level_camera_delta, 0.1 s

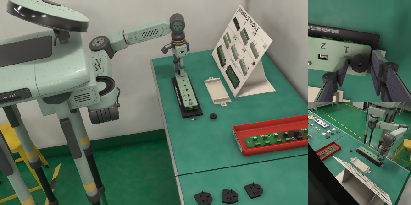R 34 867 1421, 0 100 0, -26 0 97, 38. Base. Camera 939, -7 59 80, 99 11 0

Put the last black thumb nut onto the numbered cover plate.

R500490499500498500500 B500500500
